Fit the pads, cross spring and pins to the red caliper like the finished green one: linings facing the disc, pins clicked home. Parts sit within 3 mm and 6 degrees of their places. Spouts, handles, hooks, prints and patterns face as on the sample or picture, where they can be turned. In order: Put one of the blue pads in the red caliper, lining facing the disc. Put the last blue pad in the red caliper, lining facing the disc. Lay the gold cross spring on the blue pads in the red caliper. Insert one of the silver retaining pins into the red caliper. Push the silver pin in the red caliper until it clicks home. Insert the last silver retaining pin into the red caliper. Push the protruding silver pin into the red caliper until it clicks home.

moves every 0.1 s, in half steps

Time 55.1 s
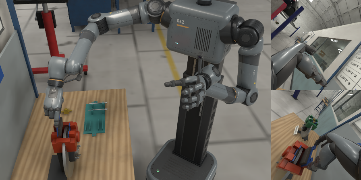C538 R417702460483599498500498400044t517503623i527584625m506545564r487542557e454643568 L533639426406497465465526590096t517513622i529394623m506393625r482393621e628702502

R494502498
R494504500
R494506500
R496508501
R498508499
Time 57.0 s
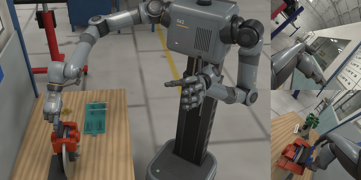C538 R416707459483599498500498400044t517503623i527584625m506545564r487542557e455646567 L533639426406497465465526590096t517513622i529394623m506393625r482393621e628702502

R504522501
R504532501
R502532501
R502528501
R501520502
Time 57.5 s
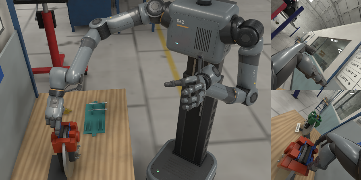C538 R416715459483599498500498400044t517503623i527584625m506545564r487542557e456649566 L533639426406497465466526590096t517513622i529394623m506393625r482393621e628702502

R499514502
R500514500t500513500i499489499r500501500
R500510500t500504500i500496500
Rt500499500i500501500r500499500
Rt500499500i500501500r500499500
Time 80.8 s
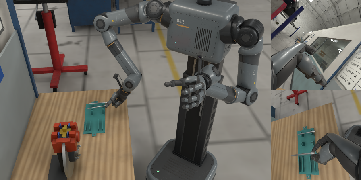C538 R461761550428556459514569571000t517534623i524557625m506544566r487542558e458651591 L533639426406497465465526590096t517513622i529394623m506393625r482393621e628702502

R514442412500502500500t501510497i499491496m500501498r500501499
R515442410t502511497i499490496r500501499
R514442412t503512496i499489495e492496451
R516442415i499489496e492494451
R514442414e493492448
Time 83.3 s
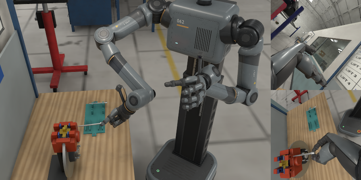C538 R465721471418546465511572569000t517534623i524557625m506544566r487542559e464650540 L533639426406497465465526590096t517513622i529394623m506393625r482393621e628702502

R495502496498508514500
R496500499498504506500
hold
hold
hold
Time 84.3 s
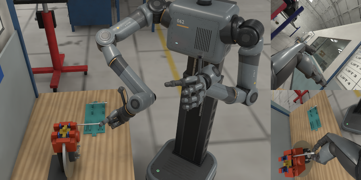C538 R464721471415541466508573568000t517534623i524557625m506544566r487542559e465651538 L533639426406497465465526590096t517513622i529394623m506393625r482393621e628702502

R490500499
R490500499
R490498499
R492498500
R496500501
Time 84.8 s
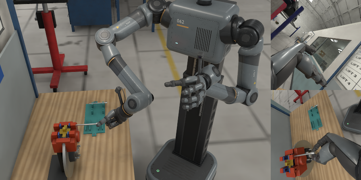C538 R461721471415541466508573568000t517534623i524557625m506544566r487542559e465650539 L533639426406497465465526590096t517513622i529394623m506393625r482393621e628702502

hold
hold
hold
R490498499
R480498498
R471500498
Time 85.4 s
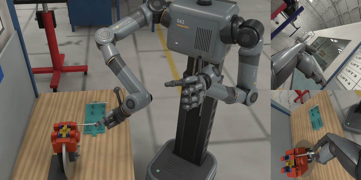C538 R459721470415541466508573568000t517534623i524557625m506544566r487542559e464650539 L533639426406497465465526590096t517513622i529394623m506393625r482393621e628702502

R470500497
R473500498
R480500498t502504499i500496499
R490500499t501501500i500499500
Rt500499500i500501500
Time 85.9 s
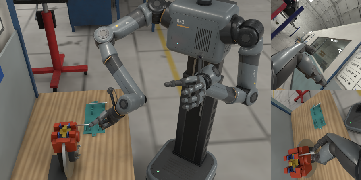C538 R453721470415541466509573568000t517534623i524557625m506544566r487542559e464649540 L533639426406497465465526590096t517513622i529394623m506393625r482393621e628702502

Rt500498500i500501500
Rt500498500i500502500
Rt500497500i500502500
Rt500496500i500505500m500500501r500500501
Rm500500505r500499504
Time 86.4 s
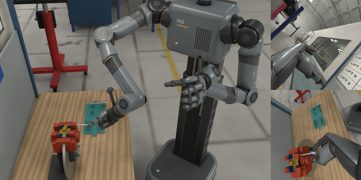C538 R453721470415541466508573568007t516529623i525562625m506544566r487542559e464649540 L533639426406497465465526590096t517513622i529394623m506393625r482393621e628702502

Rm500500506r500499505
Ri500502500m500500506r500499505
R502500501m500500504r500499504
R516500503m500500503
R529498501
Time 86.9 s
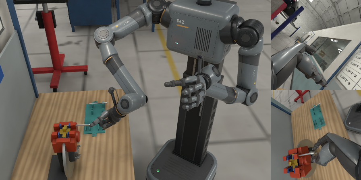C538 R455721470415541466508573568010t516528623i525565625m506544574r487540566e464649540 L533639426406497465466526590096t517513622i529394623m506393625r482393621e628702502

R529490488
R517482478
R496486480
R478496489
R470498497
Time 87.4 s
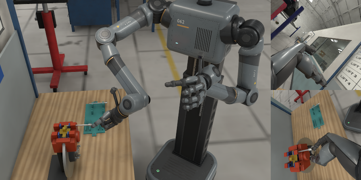C538 R456719466415541466508573568009t516528623i525564625m506544575r487540566e465649537 L534639426406497465465526590096t517513622i529394623m506393625r482393621e628702502

R463498499
R461498498
R453498496
R453500496
R453500498 L494500500
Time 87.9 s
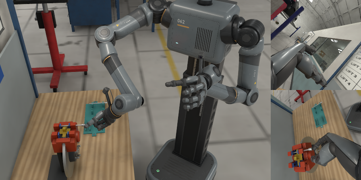C538 R448718465415541467509573568010t516528623i525565625m506544575r487540566e464648539 L534639426406497465465526590096t517513622i529394623m506393625r482393621e628702502

R458498500
R463498499 L496500501
R465498498
R466500496
R468500496 L498502499
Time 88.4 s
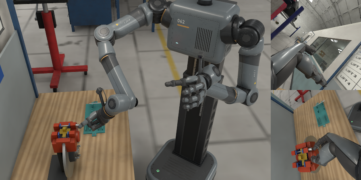C538 R443718465415542467509573568010t516528623i525565625m506544575r487540566e463647539 L534639426406497465465526590096t517513622i529394623m506393625r482393621e628702502

R470498497
R467500498
hold
L485502500
hold
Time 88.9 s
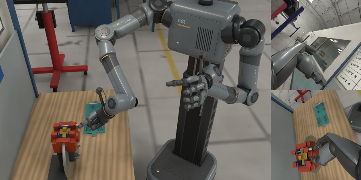C538 R442718465416542467510573568010t516528623i525566625m506544575r487540566e463647539 L535639426406497465465526590096t517513622i529394623m506393625r482393621e628702502

R471500499i500498500
R487498502
R508496502
R536494507 L494500500
R561490512501498498500t500497500i500502500e499492498 L502498501
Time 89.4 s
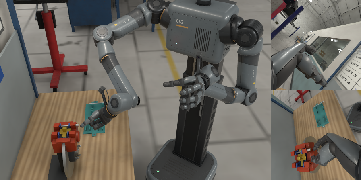C538 R447717466415542467509573568009t516528623i525564625m506544575r487540566e463647540 L532639426406497465466526590096t517513622i529394623m506393625r482393621e628702502

R561486540t500496500i500504500 L508498500
R544488568501500498500
R524498593501498496500 L502500501
R510506605501498496500
R506522611501498496500
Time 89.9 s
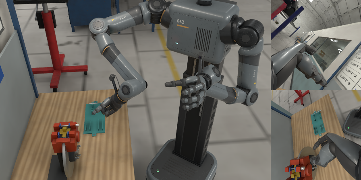C538 R456716488417544465510572568015t516524623i525568625m506544575r487540566e457644553 L533639426406497465466526590096t517513622i529394623m506393625r482393621e628702502

R508534605501500496500 L498500501
R510542597501500496500
R509550595501498496500 L502500499
R509554595501498496500
R508556597501498496500
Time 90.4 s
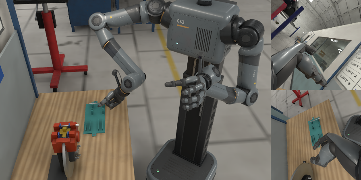C538 R458728512419547464512572569015t516524623i525568625m506544575r487540566e454644572 L534639426406497465466526590096t517513622i529394623m506393625r482393621e628702502

R507556594501498496500
R509556595501498496500
R509552593499498496500
R509552595499498496500
R507554594501498496500
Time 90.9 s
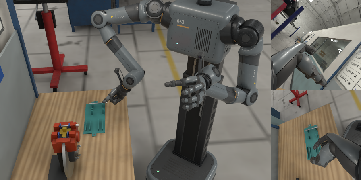C538 R460744540422551463513571569015t516524623i525568625m506544575r487540566e456645587 L533639426406497465466526590096t517513622i529394623m506393625r482393621e628702502

R506556596501498496500
R509556595501498496500e508502534
R509554593501498496500
R508554590499496496500
R508556590499496496500
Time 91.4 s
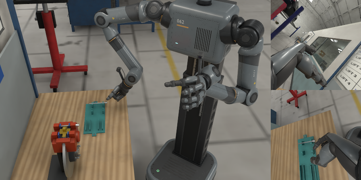C538 R462760566425553461514570570015t516524623i525568625m506544575r487540566e458647597 L533639426406497465466526590096t517513622i529394623m506393625r482393621e628702502

R507560581501498496500
R507560567501498496500
R506546544
R503530526501500498500
R501516511
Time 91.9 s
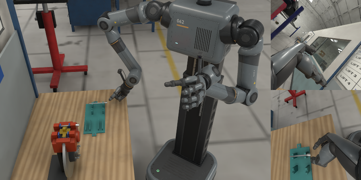C538 R464772579426555461515570570015t516524623i525568625m506544575r487540566e462653600 L533639426406497465466526590096t517513622i529394623m506393625r482393621e628702502

R499504504501500498500
hold
hold
R491504495
R482510490500498500500
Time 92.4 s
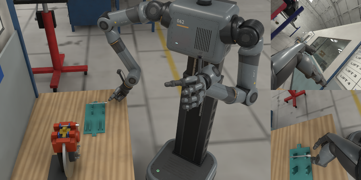C538 R462773579427555460515570570015t516524623i525568625m506544575r487540566e462653600 L533639426406497465465526590096t517513622i529394623m506393625r482393621e628702502

R476514489
R476516489500498500500
R480514490
R486510492
R493506496
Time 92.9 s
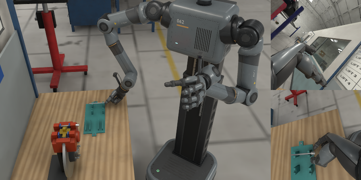C538 R457777576427555460514570570015t516524623i525568625m506544575r487540566e461655598 L533639426406497465465526590096t517513622i529394623m506393625r482393621e628702502

R499502498
hold
Rt501503500i500497500
Rt500505500i499495500
Rt500505500
Rt500504500i500495500
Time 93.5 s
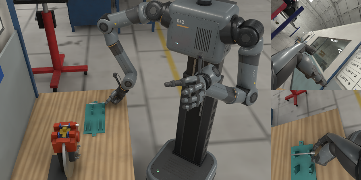C538 R457777576427556460514570570009t517529623i525564625m506544575r487540566e461655598 L533639426406497465465526590096t517513622i529394623m506393625r482393621e628702502

Rt500504500i499495500
Ri499495500
Rt500504500i499495500
Rt500504500i499495500
Rt501500500i500498499
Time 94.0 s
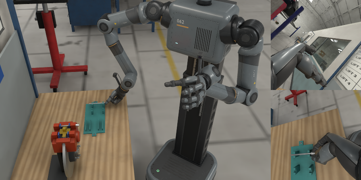C538 R457777576427555460514570570001t517533624i524557626m506544575r487540566e461655598 L533639426406497465465526590096t517513622i529394623m506393625r482393621e628702502

Rt501505498i500494497m500500499
Rt501510497i499490496m500500497r500500497
Rt501513496i499488495
Rm500500497r500500497
Ri499488495m500500497r500500497
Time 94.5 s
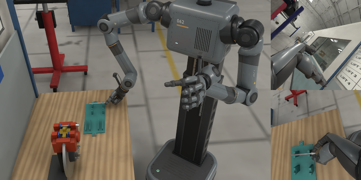C538 R457777576427556460514570570000t516534623i524556624m506544571r487540563e461655598 L533639426406497465465526590096t517513622i529394623m506393625r482393621e628702502

Rm500500497r500500497
Rm500500497r500500497
hold
R500496500t503512496i499489496m500500497r500501497
R500484500
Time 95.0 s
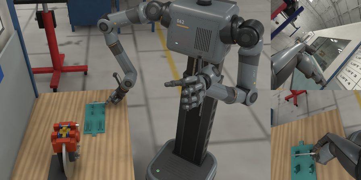C538 R457776576427556460514570570000t516534623i524556625m506544566r487541558e461655598 L533639426406497465465526590096t517513622i529394623m506393625r482393621e628702502

R501470498m500500497
R503460490t503511497i499488495m500501498r500501499
R504456480
R508454454
R510452426e487482475
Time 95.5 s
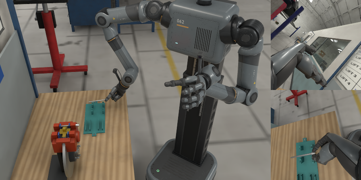C538 R458765569428556459514570570000t515534623i524556624m506545564r487542557e459648599 L533639426406497465465526590096t517513622i529394623m506393625r482393621e628702502

R512454412
R514454406
R515454404
R515454404500502500500
R515456404
